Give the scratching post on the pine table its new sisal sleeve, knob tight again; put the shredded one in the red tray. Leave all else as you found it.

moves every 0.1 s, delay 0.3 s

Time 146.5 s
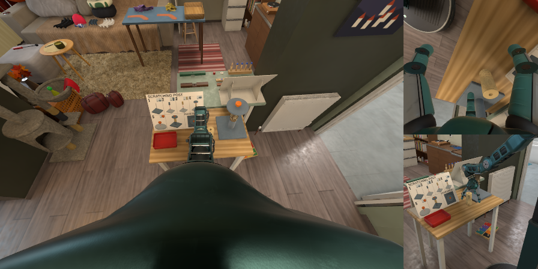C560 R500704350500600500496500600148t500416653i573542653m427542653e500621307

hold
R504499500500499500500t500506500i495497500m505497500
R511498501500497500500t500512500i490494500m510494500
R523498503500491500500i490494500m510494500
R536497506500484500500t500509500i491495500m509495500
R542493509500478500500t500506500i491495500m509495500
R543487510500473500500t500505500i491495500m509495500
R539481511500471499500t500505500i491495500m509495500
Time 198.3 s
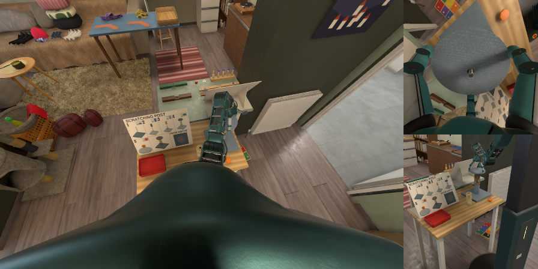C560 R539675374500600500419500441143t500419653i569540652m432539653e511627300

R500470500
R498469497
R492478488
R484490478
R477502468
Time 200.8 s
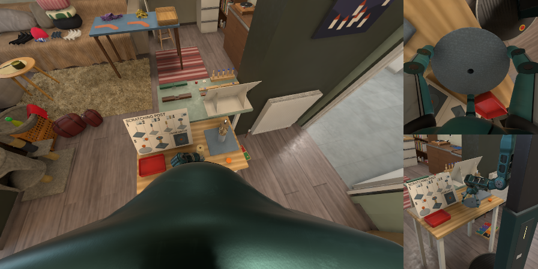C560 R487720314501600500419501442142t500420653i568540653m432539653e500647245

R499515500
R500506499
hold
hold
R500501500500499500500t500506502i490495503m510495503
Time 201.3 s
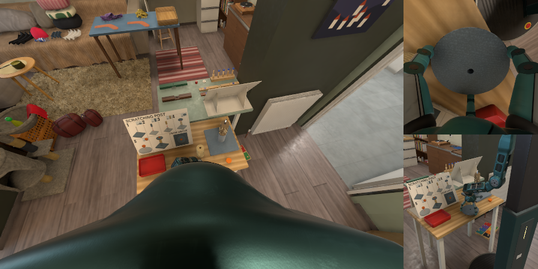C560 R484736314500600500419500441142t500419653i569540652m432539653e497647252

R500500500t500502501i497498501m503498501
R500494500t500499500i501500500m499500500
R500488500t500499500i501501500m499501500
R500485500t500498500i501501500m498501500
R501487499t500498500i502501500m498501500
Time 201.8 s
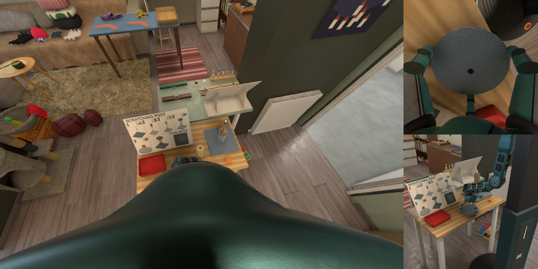C560 R484735314500600500419500441144t500419653i569540652m432540653e497647252

R501492499t500493497i507504498m493504498
Ri507504497m493504497
Rt500495497
hold
hold
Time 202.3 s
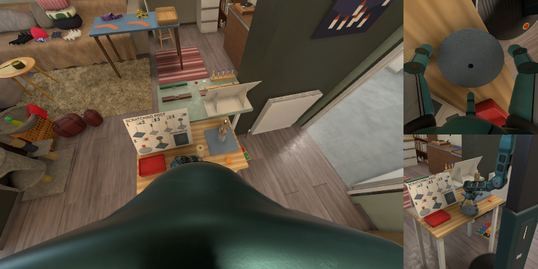C560 R484730314500600501419500441148t500414651i574543651m426542652e498647249

hold
hold
R505491505t500506503i498499501m503498502
R512481510500501500500t500511503i493496503m508495502
R521473515t500513502i491495503m511494502
R528468519500501500500t500508501i492495502m509495501
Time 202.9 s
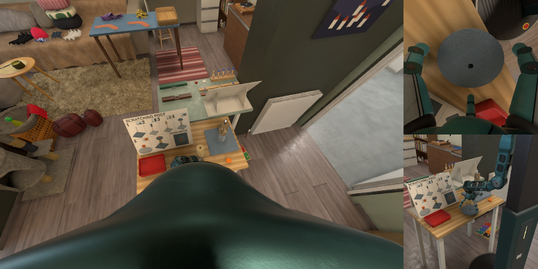C560 R485729314500600500419500441148t500410649i578545649m423545650e498647249

R532466522500502500500i492495501m509495500
R533465523500503500500i489494500m511494500
R534465523t500502500i489494500m511494500
R534465523500502499500t500508500i489494500m511493500
R533466522500502499500t500510500i489494500m511493500
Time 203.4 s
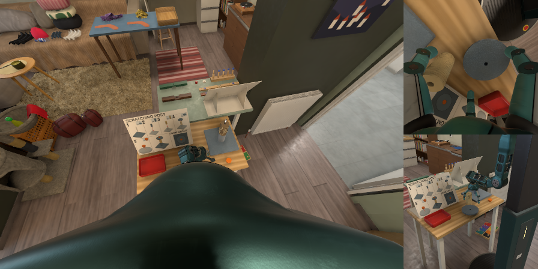C560 R498713324499600500418499443135t500423652i566538652m436537652e499647249

R533466523t500510500i489494500m511493500
R533466524t500508500i489494500m511494500
R533466525t500508500i489494500m509495500
R532467527t500509500i495497500m504497500
R531468529500498500500t500510500i496497500m503498500
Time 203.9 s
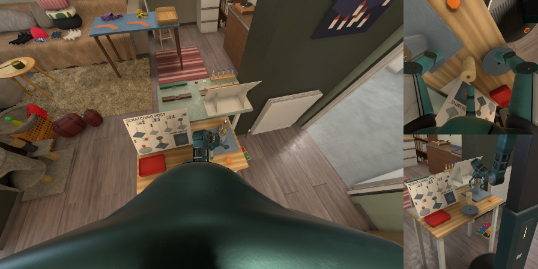C560 R516695336499600500416500445101t500434653i550529652m453527652e500646259

R529470532t500510500i497498500
R526473537500498499500t500509500
R521478543500498499500t500501500i497498500m503498500
R516485546500498500500t500504499i491495499m508495499
R511495543501498500500t500504500i499500500m500500501
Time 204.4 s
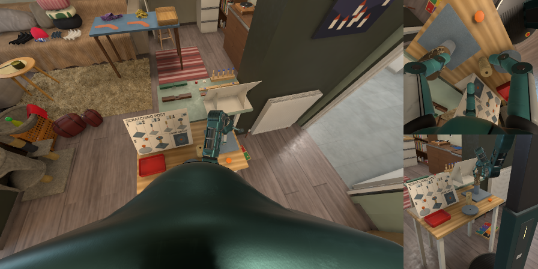C560 R533678352499600500417499444080t500449653i541524652m460523652e506641278

R505504537i497498500m503498500
R501510523i504502501m496502501
R499512509
R499509501
hold
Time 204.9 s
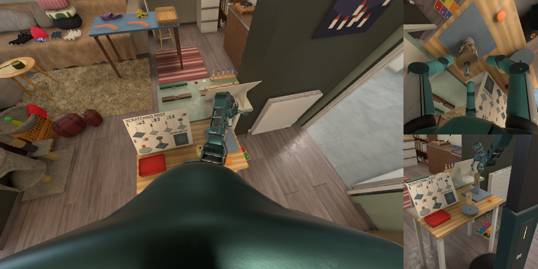C560 R540674373499600499419499441070t500455652i536521652m464521652e512628298

R500501500
hold
R500502500t500503500i497498500m503498500
R500507500i496498499m504498499
R499513500t500507499i491495498m509495498
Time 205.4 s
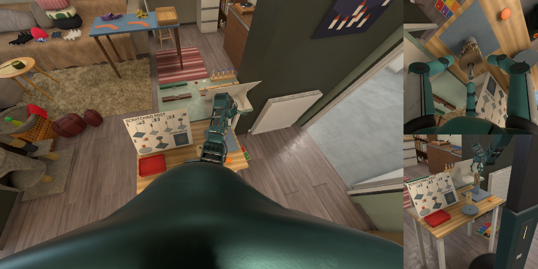C560 R540677374500600500419500441073t500455653i539523653m461522653e512627300

R499517500t500501500i498499500m502499500
R500519500m499500500
R500517500i503502501m497502501
R500514500
R500508500
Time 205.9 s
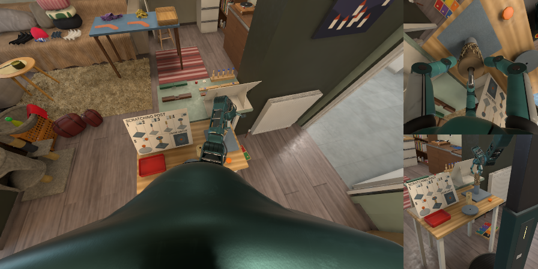C560 R539683375500600500419500441062t500460652i533519652m467519652e512627300

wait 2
Rt500503500i497499500m503499500
Rt500505500i496497500m504497500
Rt500505500
Rt500505500i496497500m504497500
Rt500505500i496497500m504497500
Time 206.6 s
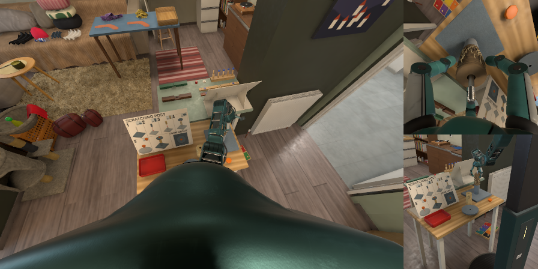C560 R539688375500600500419500441066t500459653i535520653m465520653e512627299

Rt500505500i496497500m504497500
Rt500502500i499500500m504497500
Rt500503499i496498499m503498499
Rt500507498i491495497m508495497
Rt500511497i485491495m513492495
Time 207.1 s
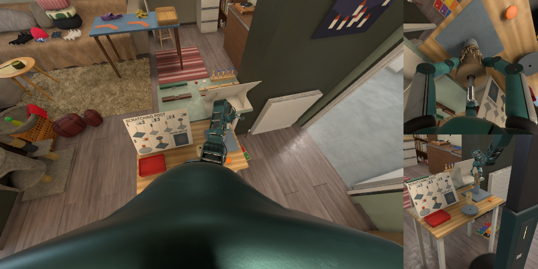C560 R539688375500600500419500441052t500466653i531518653m471517653e512627299

R500498500t500512496i485491494m514492494
R500488500m514492495
R500476500
R500466500
R500460500
R500457500
R500456500
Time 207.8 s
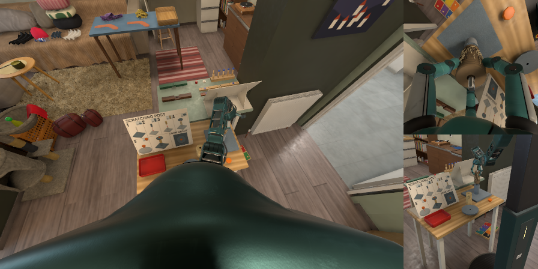C560 R539681374500600500419500441050t500467652i529517652m472516652e511627299

R500455501499500500500
R500456501
R500458500
R498464499
R489477495500499500500
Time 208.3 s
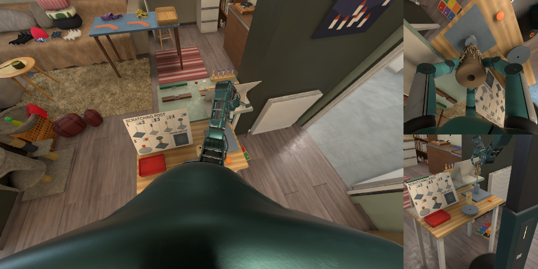C560 R540658375500600500419500441049t500467652i529517652m472516652e512624303

R478490491500498500500
R466503485499496500500
R457510482499495500500
R453515480500494500500
R452517480500494500500
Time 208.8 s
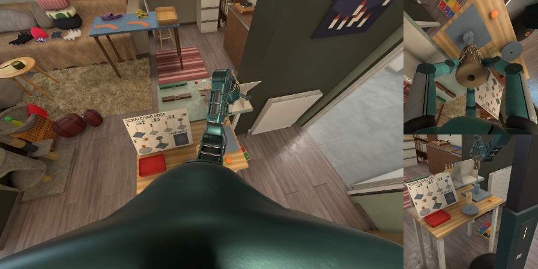C560 R533645372500600501420500440049t500467652i529517652m472516652e510621306

R454518480500493500500
R454519481499492501500
R454520481499492501500
R454521481500492500500
R455522481500491500500
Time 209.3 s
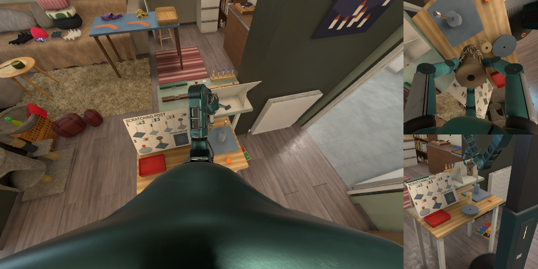C560 R508654361500600501428501430049t500467652i529517652m472516652e499632295

R455522481500491501500
R455523481499491501500
R455523481499491500500
R455523481500491500500
R455522481500491501500
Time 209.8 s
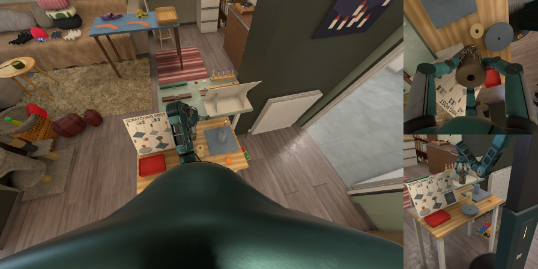C560 R483666351500600500440500420049t500467652i529517652m472516652e490638282

R455522481500491501500
R455520481500491501500
R455520480500491500500
R455520480500491500500
R454521481500492501500
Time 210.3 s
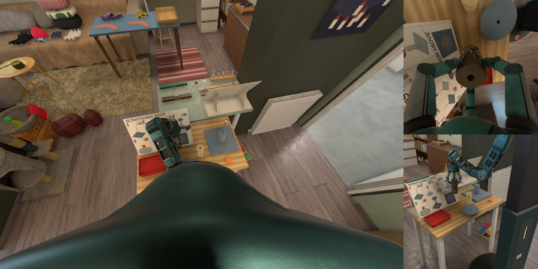C560 R459678341500600500455500411049t500467652i529517652m472516652e484641273

R455521481500493501500
R456522481500493501500
R456523481500493501500
R458524481500494501500
R462524483500496500500
